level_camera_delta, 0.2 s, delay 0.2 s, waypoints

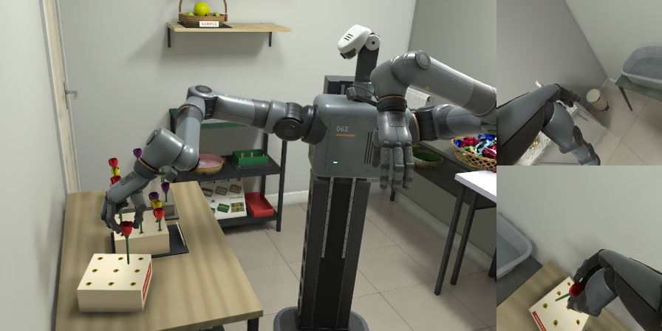R -282 581 976, -1 100 0, -92 -1 -40, 28, tips 17 22 124, 25 65 124, 6 67 124, -14 43 56. L 317 397 932, 0 100 0, 1 0 100, 96, tips 17 13 122, 29 -106 123, 6 -107 125, -18 -107 121. Base. Camera 828, 1 39 92, 100 -4 0

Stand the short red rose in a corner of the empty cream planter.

R500533499499500500486t501511498i500495499m500496498r500500500 L500500500 B500500501
